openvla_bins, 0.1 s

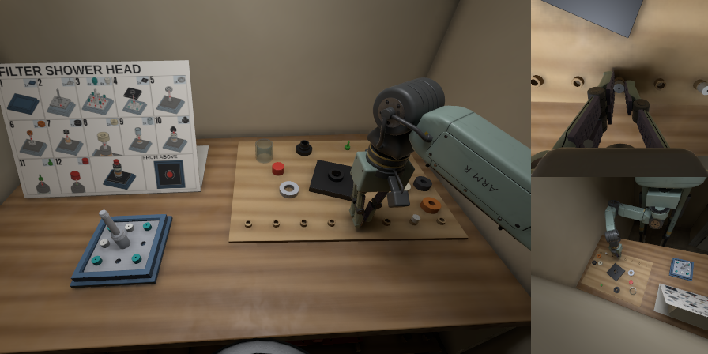R 203 77 534, 0 72 69, 100 -3 3, 13. Base. Head -3 43. Camera 464, 0 -73 -69

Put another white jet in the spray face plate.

126 123 123 128 128 128 20 128 128 128 128 128
